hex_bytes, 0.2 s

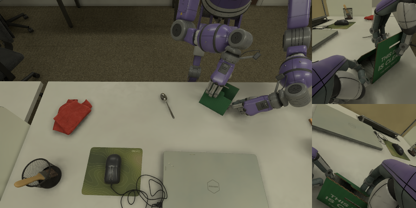R 264 657 464, 1 100 0, -59 1 -81, 44, tips 15 17 125, 21 76 125, 4 76 125, -12 76 122. L 366 716 423, -24 86 45, 89 1 46, 0, tips 33 -77 95, 29 -110 121, 6 -40 64, -10 -38 59. Base. Camera 718, -1 86 52, 100 1 0

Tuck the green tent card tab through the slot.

8038378527E57F97FF8D9800800800800800800800800800800800800800800800800800800FFF800800800800800800800800800800800800800800800
